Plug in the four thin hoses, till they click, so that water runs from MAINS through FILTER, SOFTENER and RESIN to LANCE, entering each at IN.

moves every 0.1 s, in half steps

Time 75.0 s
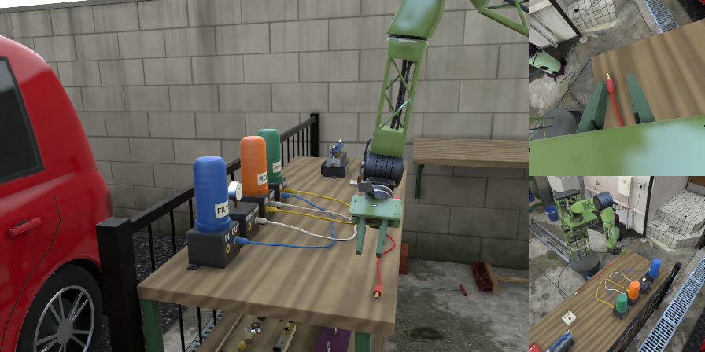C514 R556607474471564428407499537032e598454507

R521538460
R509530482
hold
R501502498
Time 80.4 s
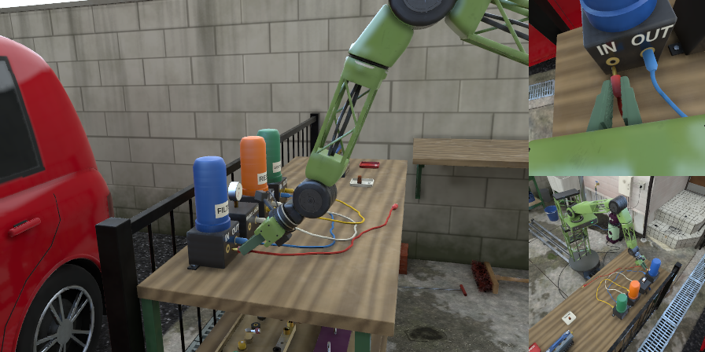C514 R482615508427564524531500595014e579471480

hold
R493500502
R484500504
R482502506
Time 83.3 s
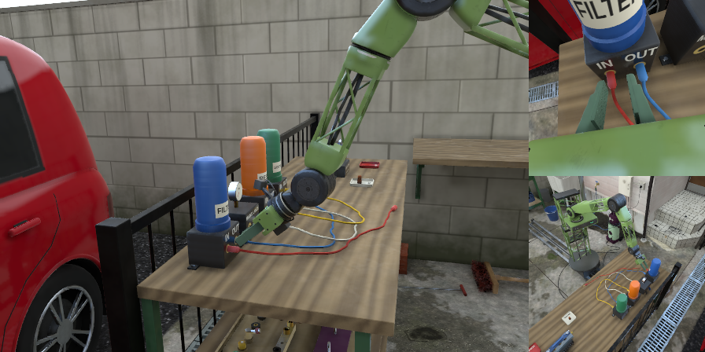C514 R484608512427563526534500594032e581467481

R580462550501522504500
R583470563501532504500
R580478567503536505500
R580486567503538503500
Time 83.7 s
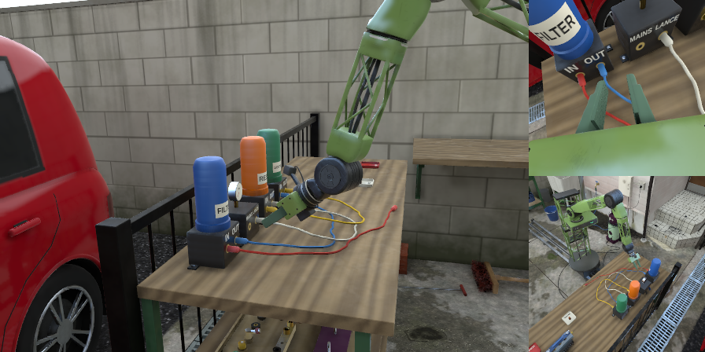C514 R499602524432561541551500586032e587458484

R582490567503540503500
R582492567503540503500
R581494569502538501500
R581496569502538501500
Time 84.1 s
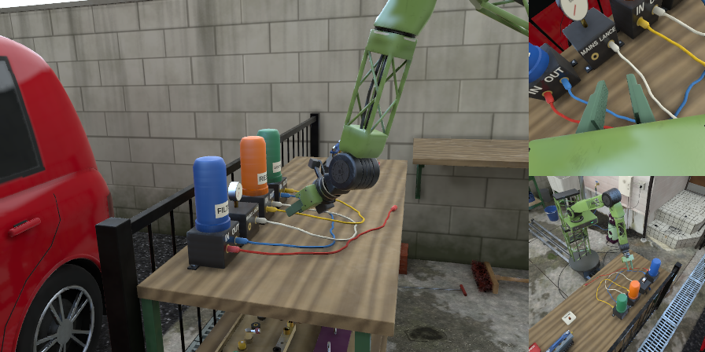C514 R517600538445559559573500568032e590454488

R583496568502540501500
R583498568502540501500
R583498568502540501500
R584498566502538501500
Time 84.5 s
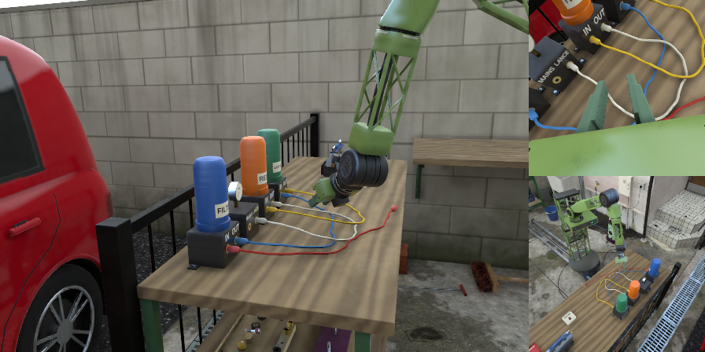C514 R537599554465557574591500542032e593453493

R582500565501538498500
R583500568501540498500
R582502565500540500500
R583504563500538500500
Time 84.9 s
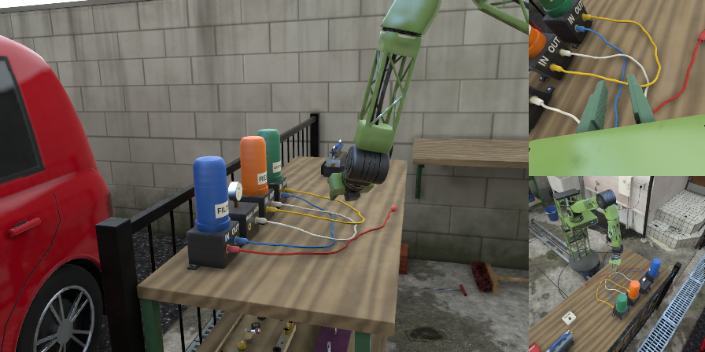C514 R555599568488558581599500515032e596453500

R585504564498538499500
R585506564498538499500
R583508563498538499500
R583510561498538499500
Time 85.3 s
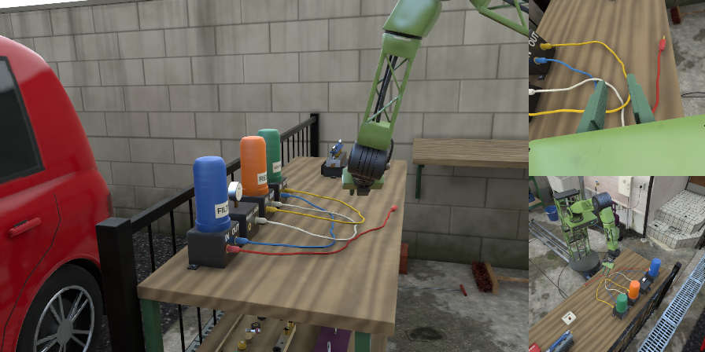C514 R571600580508559581600500491032e600454511

R583510561498538501500
R581512561496538501500
R581516561496538501500
R582520559496538501500
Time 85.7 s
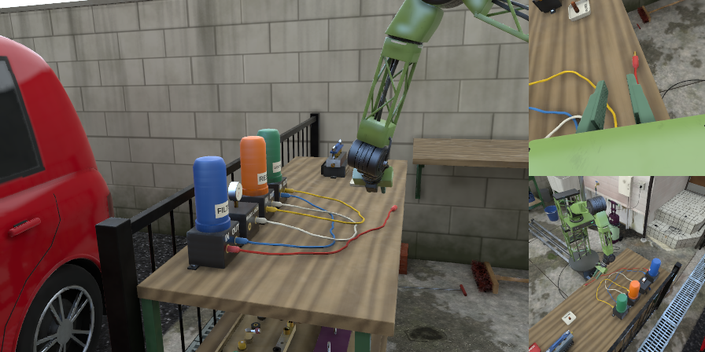C514 R591603595532561572592500460032e606457523

R580524558496532501500
R574530557498522501500
R559534544498512501500
R536536528
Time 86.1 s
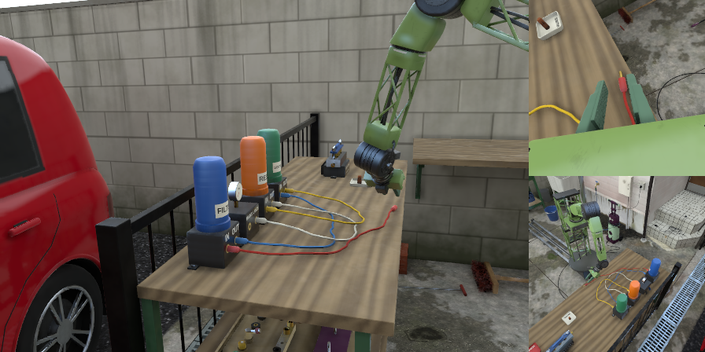C514 R604609605541563566585500447032e612462536

R517526513500502500500
R507514504
hold
hold
hold
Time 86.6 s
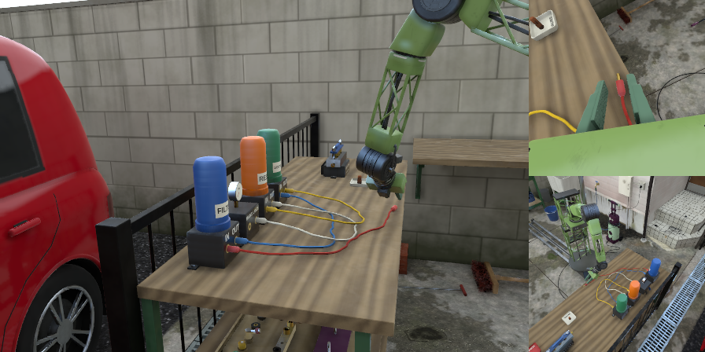C514 R607613607542563565584500446032e612465539

R504520507
R509538513
R509546513
R504538507500500500493
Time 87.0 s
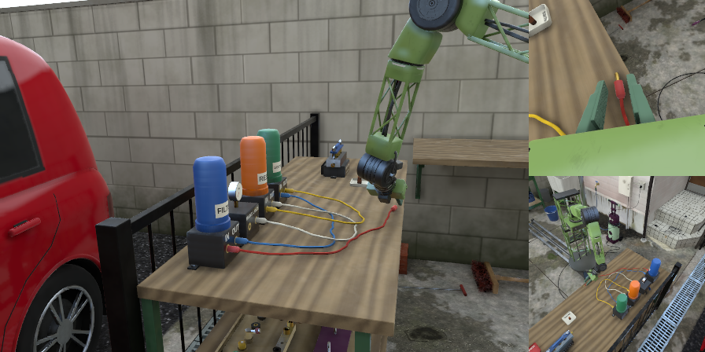C514 R608619609542563565584500446032e611470542

R503530503
R501520502
R502510501
R500504500
